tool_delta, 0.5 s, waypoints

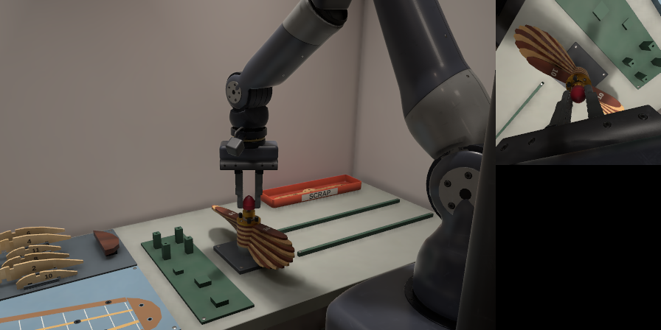R 1 355 876, 0 100 0, -100 0 1, 24. Base. Camera 476, 0 30 95, 100 0 0

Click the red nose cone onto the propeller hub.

R501499515500500500490 B500500500
